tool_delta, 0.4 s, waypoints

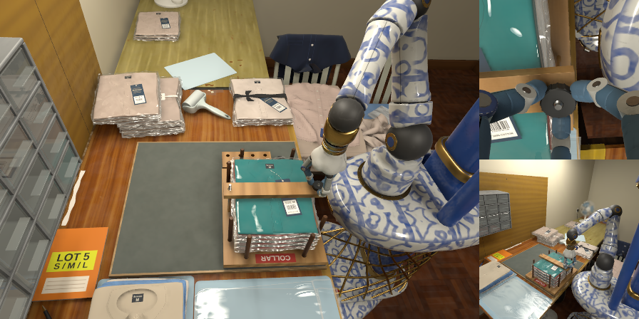R 257 693 538, 0 100 0, 85 0 -52, 26, tips 0 -21 147, 17 10 146, -18 13 147. Base. Camera 856, 4 74 67, 100 -5 0

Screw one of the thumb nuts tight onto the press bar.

R500500500500500557485t500509496i490495495m512491495
